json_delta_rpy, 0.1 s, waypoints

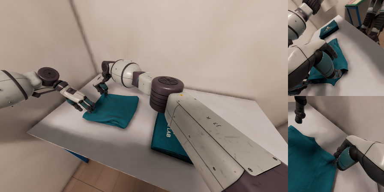R 764 424 38, -1 -6 -100, 5 100 -6, 0, tips 21 42 153, 31 63 155, 4 57 153. L 560 444 74, -1 -9 -100, 5 99 -9, 55, tips 21 -20 153, 30 -96 155, 6 -96 155. Base. Head 9 43. Camera 229 12 559, 72 11 -68, 15 -99 0

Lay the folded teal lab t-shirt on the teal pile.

{"right": {"position": {"x": 0.0, "y": 0.0, "z": 0.1}, "thumb": {"thumb_x": 3.8, "thumb_y": 35.5, "thumb_z": -14.3}, "index": {"index_x": -2.5, "index_y": -24.5, "index_z": -11.6}, "middle": {"middle_x": 2.6, "middle_y": -7.3, "middle_z": -4.8}}, "left": {"position": {"x": 4.9, "y": 5.3, "z": -7.0}, "rotation": {"roll": -0.5, "pitch": -0.1, "yaw": 0.0}, "thumb": {"thumb_x": 0.1, "thumb_y": 0.3, "thumb_z": 0.0}, "index": {"index_x": -0.1, "index_y": 0.6, "index_z": 0.0}, "middle": {"middle_x": 0.1, "middle_y": 0.8, "middle_z": -0.1}}, "head": {"pan": -0.9, "tilt": 0.6}}
